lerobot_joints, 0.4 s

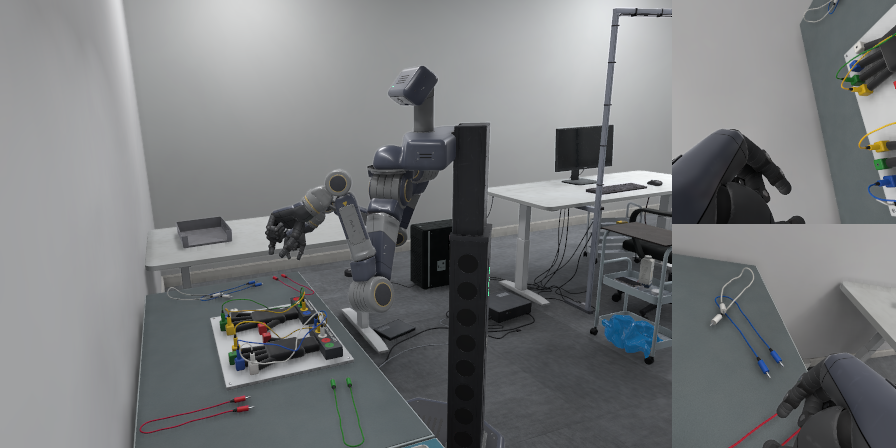R joints 27 30 -51 96 18 -74 35, 536 -68 877, 0 27 -96, 100 2 0, 12, tips 15 28 124, 15 66 125, 6 43 75, -10 41 66, -22 39 59. L joints 84 39 -27 136 45 -111 -47, 321 447 1075, 20 61 -76, -95 31 0, 11, tips 15 -28 125, 15 -65 125, 6 -44 74, -10 -41 66, -21 -39 60. Torso joints 579. Base. Camera -264 1507 1451, 36 -90 -25, -93 -36 -4
{"right_j1.pos": 26.7, "right_j2.pos": 30.2, "right_j3.pos": -51.1, "right_j4.pos": 96.1, "right_j5.pos": 18.5, "right_j6.pos": -74.5, "right_j7.pos": 35.0, "right_grip.pos": 12, "right_thumb_x.pos": 15.1, "right_thumb_y.pos": 28.2, "right_thumb_z.pos": 124.3, "right_index_x.pos": 15.3, "right_index_y.pos": 66.1, "right_index_z.pos": 125.3, "right_middle_x.pos": 5.8, "right_middle_y.pos": 43.3, "right_middle_z.pos": 74.5, "right_ring_x.pos": -10.2, "right_ring_y.pos": 40.5, "right_ring_z.pos": 65.8, "right_little_x.pos": -21.6, "right_little_y.pos": 39.3, "right_little_z.pos": 59.4, "left_j1.pos": 84.2, "left_j2.pos": 39.2, "left_j3.pos": -26.7, "left_j4.pos": 136.2, "left_j5.pos": 45.2, "left_j6.pos": -110.8, "left_j7.pos": -46.8, "left_grip.pos": 12, "left_thumb_x.pos": 14.9, "left_thumb_y.pos": -28.2, "left_thumb_z.pos": 124.6, "left_index_x.pos": 15.1, "left_index_y.pos": -65.5, "left_index_z.pos": 125.4, "left_middle_x.pos": 6.4, "left_middle_y.pos": -43.7, "left_middle_z.pos": 74.1, "left_ring_x.pos": -9.8, "left_ring_y.pos": -40.6, "left_ring_z.pos": 65.8, "left_little_x.pos": -21.1, "left_little_y.pos": -38.9, "left_little_z.pos": 59.7, "t1.pos": 579.5, "forward.pos": 0.0, "left.pos": 0.0, "turn_left.pos": 0.0}

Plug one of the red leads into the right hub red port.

{"right_j1.pos": 24.1, "right_j2.pos": 36.4, "right_j3.pos": -55.0, "right_j4.pos": 92.0, "right_j5.pos": 17.1, "right_j6.pos": -77.1, "right_j7.pos": 25.7, "right_grip.pos": 12, "right_thumb_x.pos": 15.2, "right_thumb_y.pos": 28.1, "right_thumb_z.pos": 124.3, "right_index_x.pos": 15.4, "right_index_y.pos": 65.9, "right_index_z.pos": 125.0, "right_middle_x.pos": 5.7, "right_middle_y.pos": 43.5, "right_middle_z.pos": 74.8, "right_ring_x.pos": -10.2, "right_ring_y.pos": 40.6, "right_ring_z.pos": 65.8, "right_little_x.pos": -21.3, "right_little_y.pos": 38.7, "right_little_z.pos": 58.9, "left_j1.pos": 84.3, "left_j2.pos": 39.2, "left_j3.pos": -26.7, "left_j4.pos": 136.2, "left_j5.pos": 45.2, "left_j6.pos": -110.8, "left_j7.pos": -46.8, "left_grip.pos": 12, "left_thumb_x.pos": 14.9, "left_thumb_y.pos": -27.7, "left_thumb_z.pos": 124.9, "left_index_x.pos": 14.7, "left_index_y.pos": -65.1, "left_index_z.pos": 125.4, "left_middle_x.pos": 6.4, "left_middle_y.pos": -43.8, "left_middle_z.pos": 74.0, "left_ring_x.pos": -9.9, "left_ring_y.pos": -40.7, "left_ring_z.pos": 65.5, "left_little_x.pos": -21.3, "left_little_y.pos": -39.3, "left_little_z.pos": 59.3, "t1.pos": 579.5, "forward.pos": 0.0, "left.pos": 0.1, "turn_left.pos": 0.0}
